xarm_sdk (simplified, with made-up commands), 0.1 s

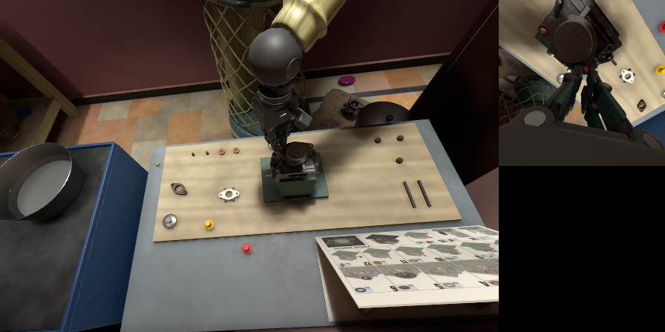R 568 -581 181, 0 0 -100, -31 -95 0, 10. Camera 785 -843 670, -39 29 -87, 74 67 -10
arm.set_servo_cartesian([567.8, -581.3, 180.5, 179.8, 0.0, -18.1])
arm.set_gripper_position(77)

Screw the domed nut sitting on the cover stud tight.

arm.set_servo_cartesian([567.8, -579.5, 180.1, 179.9, 0.2, -22.4])
arm.set_gripper_position(49)
